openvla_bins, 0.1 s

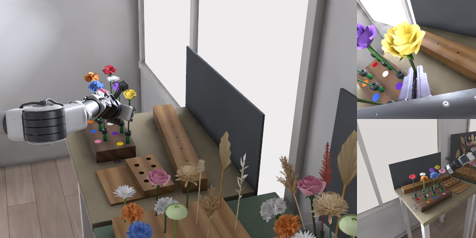R -169 -17 1743, 33 11 94, 90 24 -35, 4. Camera 927, 1 -89 -45

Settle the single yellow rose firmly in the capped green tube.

127 128 127 128 128 127 15
